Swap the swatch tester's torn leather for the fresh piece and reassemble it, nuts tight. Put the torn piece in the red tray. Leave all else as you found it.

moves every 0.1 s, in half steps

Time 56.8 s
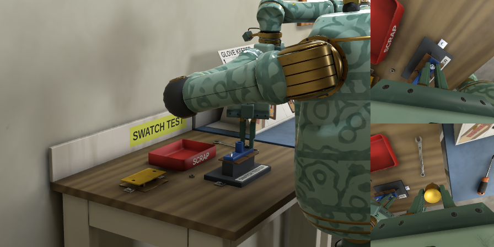C514 R560587698500600500555500583037e630533718 L542617644500600499599500489012e499571587

L500498500501390502500e490468503
L500498500502386501500
L498498501502386501500
L498498499501386502500
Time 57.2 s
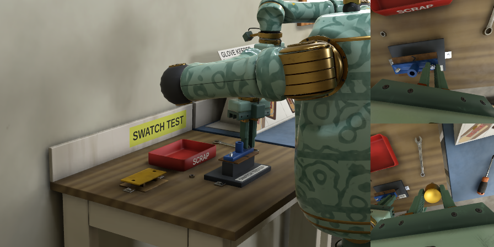C514 R561587698500600500555500583037e630533718 L543617644500600500575500566012e497564588

L498498499501386502500
L498498499501384502500e495464504
L496498499501386502500
L495498497501386502500
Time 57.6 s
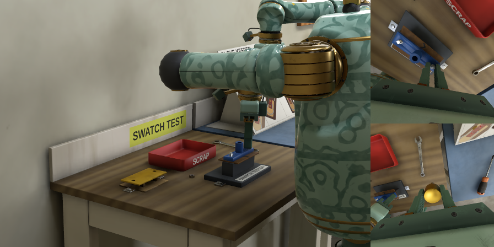C514 R561587698500600500555500583037e630533718 L543617645500600500502500600012e496556589

L495496497501386502500
L494496495501386502500
L496496495500386500500
L496496495500386500500e503464503
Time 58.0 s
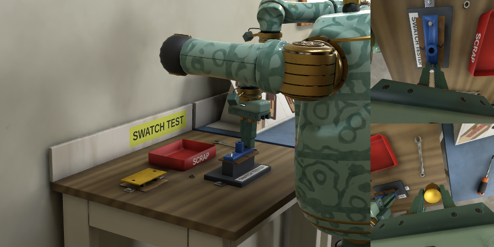C514 R561587698500600500555500583037e630533718 L543617645501600500427500569012e496548590

L498496492498386501500
L498496492498386501500
L498496492498388501500
L500496492498388501500
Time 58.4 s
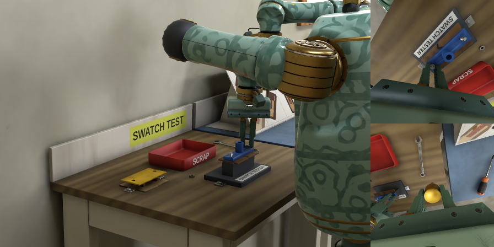C514 R560587698500600500555500583037e630533718 L542617645500600500400500492012e498540591

L502496491498388501500
L502496491500388500500
L504496493500386500500
L504496493499386498500
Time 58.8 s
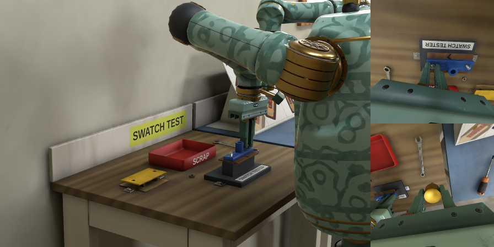C514 R560587698500600500555500583037e630533718 L542617645499600500438500421012e501531593

L504496493499390498500
L505496494499406498500
L507496494500430500500e514478504
L507496496500460500500e507490502
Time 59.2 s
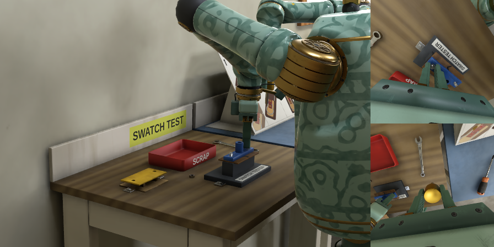C514 R560587698500600500555500584037e630533718 L541617645499600500495500400012e505524594

Le502494499
L507496496499498498500
hold
L505496496499504498510
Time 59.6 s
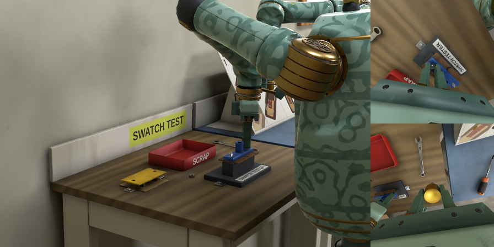C514 R560587698500600500555500583037e630533718 L542617645499600500498500400017e506524595

L505496496499512498509
L501498498500524500500
L499500498500552500500
L499500498498580501500
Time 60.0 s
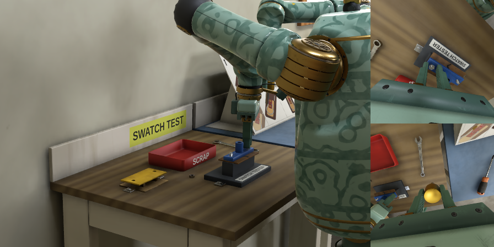C514 R560587698500600500555500583037e630533718 L542617644500600500471500404021e504525594

L499500498498600501500
L502498499500610500500
L502498499500614500500
L499500498498614501500
